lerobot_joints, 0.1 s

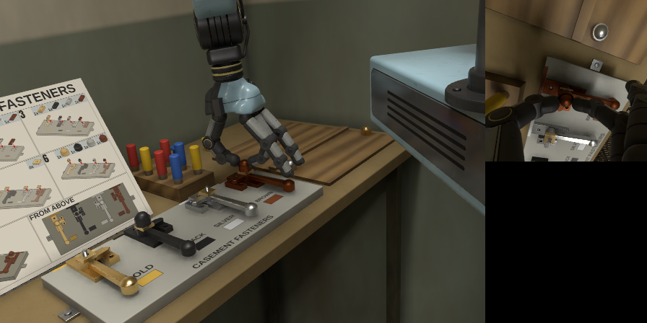R joints -72 54 -41 111 51 40 119, 512 386 60, -4 -6 -100, -49 -87 7, 18, tips 0 -22 158, 30 105 171, 0 19 160, -30 105 171. Torso joints 622. Base. Camera -372 404 401, 94 -1 -35, -6 -99 -11
{"j1.pos": -72.4, "j2.pos": 53.6, "j3.pos": -40.7, "j4.pos": 110.7, "j5.pos": 51.5, "j6.pos": 40.5, "j7.pos": 118.8, "grip.pos": 12, "thumb_x.pos": 0.0, "thumb_y.pos": -22.4, "thumb_z.pos": 157.9, "index_x.pos": 30.3, "index_y.pos": 104.9, "index_z.pos": 171.4, "middle_x.pos": 0.0, "middle_y.pos": 19.2, "middle_z.pos": 160.3, "ring_x.pos": -30.3, "ring_y.pos": 104.8, "ring_z.pos": 171.5, "t1.pos": 621.8, "forward.pos": 0.0, "left.pos": 0.0, "turn_left.pos": 0.0}

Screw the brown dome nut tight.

{"j1.pos": -74.9, "j2.pos": 56.1, "j3.pos": -45.2, "j4.pos": 110.5, "j5.pos": 57.4, "j6.pos": 44.7, "j7.pos": 134.8, "grip.pos": 13, "thumb_x.pos": 0.0, "thumb_y.pos": -23.4, "thumb_z.pos": 157.9, "index_x.pos": 30.3, "index_y.pos": 110.0, "index_z.pos": 168.1, "middle_x.pos": 0.0, "middle_y.pos": 20.1, "middle_z.pos": 160.3, "ring_x.pos": -30.3, "ring_y.pos": 109.3, "ring_z.pos": 168.6, "t1.pos": 621.3, "forward.pos": -0.1, "left.pos": 0.0, "turn_left.pos": 0.0}
